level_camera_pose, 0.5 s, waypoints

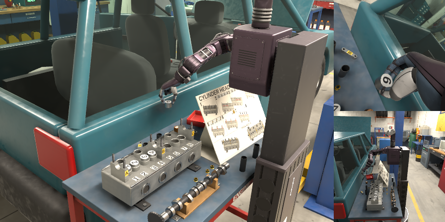R 16 574 1367, 0 100 0, -98 0 18, 23, tips 13 20 104, 20 57 105, 5 56 105, -8 35 48, -18 35 43. Base. Camera 1559, 1 41 91, 100 -2 0
R504643592500600500402500518023t500500500i500500500m500500500r500500500l500500500 B500500500

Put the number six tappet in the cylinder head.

R498636585500600499403500525008t501515497i499492498m500492497r499501499l500499501
